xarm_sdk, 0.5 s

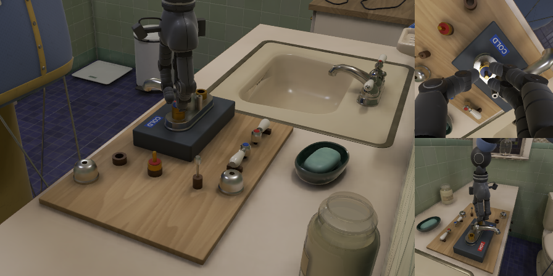R 580 33 120, 0 1 -100, -75 66 0, 14, tips 0 -19 177, 15 17 178, -15 17 178. Camera 1051 -683 543, -42 74 -52, 86 51 3
arm.set_servo_cartesian([579.8, 32.6, 120.2, 179.8, 0.2, -131.3])
arm.set_gripper_position(77)
arm.move_thumb(0.0, -18.8, 176.7)
arm.move_index(15.2, 17.5, 177.7)
arm.move_middle(-15.2, 17.4, 178.0)

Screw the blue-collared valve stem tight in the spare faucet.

arm.set_servo_cartesian([579.5, 36.0, 119.8, 179.8, 0.4, -75.6])
arm.set_gripper_position(84)
arm.move_thumb(0.0, -19.8, 176.5)
arm.move_index(15.2, 17.3, 177.8)
arm.move_middle(-15.2, 17.0, 177.9)
